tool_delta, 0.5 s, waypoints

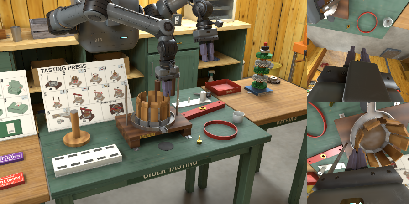R 64 554 1283, 1 100 0, -92 1 -40, 6. L 238 393 1290, 14 94 -32, 92 0 40, 21. Base. Camera 1518, 0 42 91, 100 -1 0

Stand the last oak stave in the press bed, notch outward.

R500500513500500500515 L500500500
